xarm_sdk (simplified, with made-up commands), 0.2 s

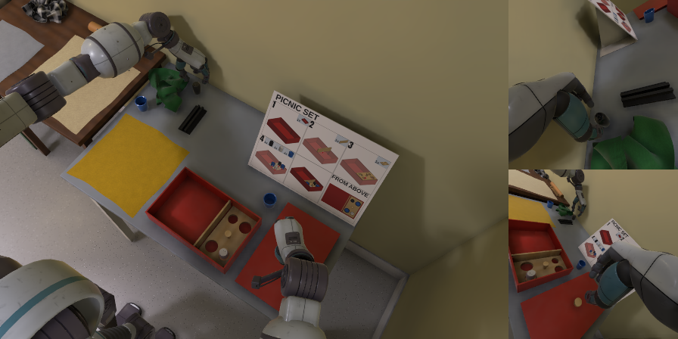R 467 -418 224, 7 4 -100, 83 56 8, 32, tips 21 32 153, 30 84 154, 5 84 155. L 877 196 73, 0 0 -100, -39 92 0, 29, tips 22 -24 153, 22 -92 154, 9 -54 93. Base. Camera 162 -505 1287, 38 23 -90, 54 -84 1
right.set_servo_cartesian([467.0, -418.3, 224.5, 175.3, 0.6, 124.0])
right.set_gripper_position(226)
right.move_thumb(21.1, 32.0, 153.1)
right.move_index(29.9, 83.7, 154.4)
right.move_middle(5.4, 84.3, 154.7)
left.set_servo_cartesian([877.2, 195.9, 73.1, -179.9, 0.0, -156.9])
left.set_gripper_position(209)
left.move_thumb(21.6, -23.6, 153.1)
left.move_index(22.0, -92.0, 154.4)
left.move_middle(8.5, -54.3, 92.9)
base.move(0.0, 0.0, 0.0)

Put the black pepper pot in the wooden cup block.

right.set_servo_cartesian([466.9, -418.2, 224.9, 175.3, 0.6, 124.0])
right.move_thumb(20.9, 31.6, 153.1)
right.move_index(30.0, 83.6, 154.4)
right.move_middle(5.8, 83.5, 154.5)
left.set_servo_cartesian([877.8, 196.6, 48.7, -179.9, 0.2, -156.9])
left.move_thumb(21.4, -23.3, 153.1)
left.move_index(22.0, -91.9, 154.1)
left.move_middle(8.5, -54.3, 93.0)
base.move(0.1, 0.1, 0.0)
